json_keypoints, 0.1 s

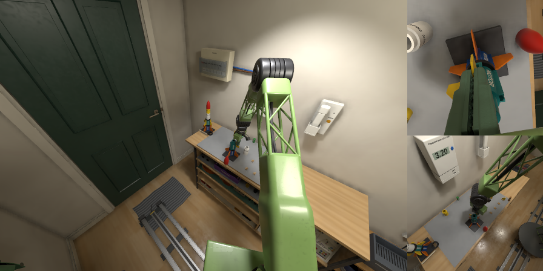R 886 84 158, 0 0 -100, -85 53 0, 2. Base. Camera 24 210 931, 76 14 -63, 18 -98 0
{"arm": {"points": [886.2, 83.6, 277.8, 895.3, 78.6, 157.7, 876.9, 89.9, 157.8]}, "base": [0.0, 0.0, 0.000]}

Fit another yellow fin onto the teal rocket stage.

{"arm": {"points": [886.1, 83.7, 272.2, 894.6, 79.0, 152.1, 877.6, 89.5, 152.2]}}
